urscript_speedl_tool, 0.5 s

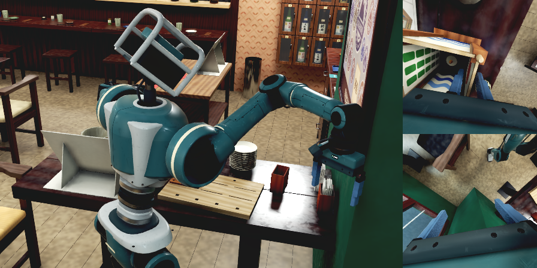R 363 598 980, 0 100 0, -63 0 78, 110. L -266 897 2000, 1 100 0, 22 0 98, 28. Base. Camera 1800, 1 41 91, 100 -3 0

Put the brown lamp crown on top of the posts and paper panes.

speedl(in_tool([0.000, 0.000, 0.000, 0.00, 0.00, 0.00]), a=5) # right
rq_move(0) # right
speedl(in_tool([-0.056, -0.036, -0.168, -0.02, 0.00, 0.02]), a=5) # left
rq_move(138) # left
set_base([0.000, 0.000, 0.000])
